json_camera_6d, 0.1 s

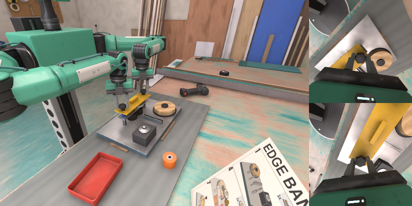R -149 11 702, 1 86 51, 98 -10 15, 34. L -62 -71 837, 1 86 51, 98 -10 15, 34. Base. Camera 1317, -1 -86 -51
{"right": {"position": [-0.149, 0.011, 0.702], "rotation": [-0.176, -0.498, 0.849, 0.984, -0.098, 0.147], "gripper": 0.034}, "left": {"position": [-0.062, -0.071, 0.837], "rotation": [-0.176, -0.504, 0.846, 0.984, -0.097, 0.147], "gripper": 0.034}, "base": [0.000, 0.000, 0.000]}

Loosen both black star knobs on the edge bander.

{"right": {"position": [-0.150, 0.011, 0.702], "rotation": [-0.648, -0.382, 0.659, 0.762, -0.330, 0.557], "gripper": 0.024}, "left": {"position": [-0.063, -0.071, 0.837], "rotation": [-0.648, -0.388, 0.655, 0.762, -0.337, 0.553], "gripper": 0.000}, "base": [0.000, 0.000, 0.000]}
